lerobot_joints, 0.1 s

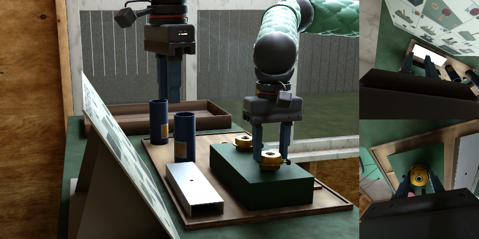R joints 96 -8 -99 81 -83 81 -28, 670 366 104, 0 0 -100, 90 43 0, 48. L joints 111 58 -107 84 101 -92 -118, 852 512 252, 0 0 -100, 61 -79 0, 29. Torso joints 613. Camera 690 1215 388, 19 -95 -24, -98 -20 -1
{"right_j1.pos": 95.9, "right_j2.pos": -7.8, "right_j3.pos": -99.1, "right_j4.pos": 80.7, "right_j5.pos": -83.0, "right_j6.pos": 80.7, "right_j7.pos": -28.3, "right_grip.pos": 44, "left_j1.pos": 111.1, "left_j2.pos": 57.8, "left_j3.pos": -107.1, "left_j4.pos": 84.1, "left_j5.pos": 100.6, "left_j6.pos": -91.6, "left_j7.pos": -117.6, "left_grip.pos": 27, "t1.pos": 613.3}

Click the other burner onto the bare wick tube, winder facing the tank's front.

{"right_j1.pos": 95.6, "right_j2.pos": -7.8, "right_j3.pos": -99.4, "right_j4.pos": 80.7, "right_j5.pos": -83.3, "right_j6.pos": 80.5, "right_j7.pos": -28.2, "right_grip.pos": 33, "left_j1.pos": 111.0, "left_j2.pos": 57.8, "left_j3.pos": -107.1, "left_j4.pos": 84.1, "left_j5.pos": 100.6, "left_j6.pos": -91.6, "left_j7.pos": -117.6, "left_grip.pos": 27, "t1.pos": 613.4}
